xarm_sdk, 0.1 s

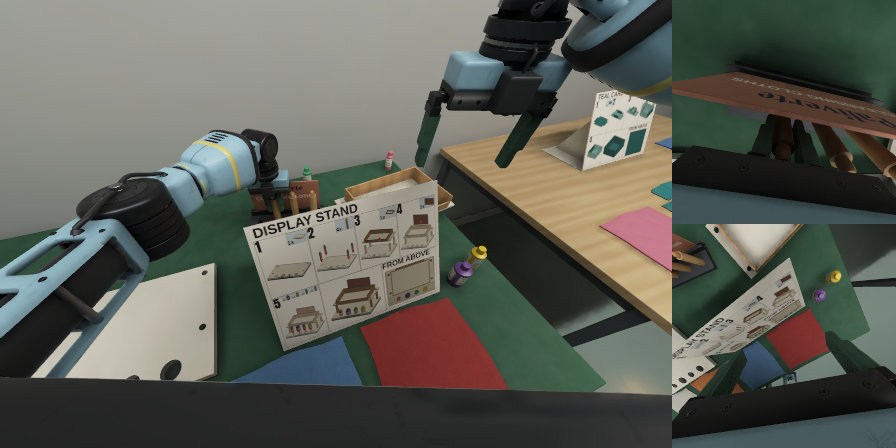R 458 -177 1194, 0 0 -100, 0 -100 0, 110. L 669 202 885, 0 0 -100, 11 -99 0, 25. Base. Camera 162 2 1371, 67 1 -74, 2 -100 0
right.set_servo_cartesian([457.7, -176.9, 1194.0, -180.0, 0.0, 0.0])
right.set_gripper_position(850)
left.set_servo_cartesian([669.3, 202.1, 885.2, 180.0, -0.3, 6.5])
left.set_gripper_position(190)
base.move(0.0, 0.0, 0.0)

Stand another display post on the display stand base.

right.set_servo_cartesian([457.6, -177.1, 1193.7, -180.0, 0.0, 0.0])
left.set_servo_cartesian([669.3, 202.7, 885.4, 179.8, -0.3, 6.6])
left.set_gripper_position(0)
base.move(-0.1, -0.1, 0.0)
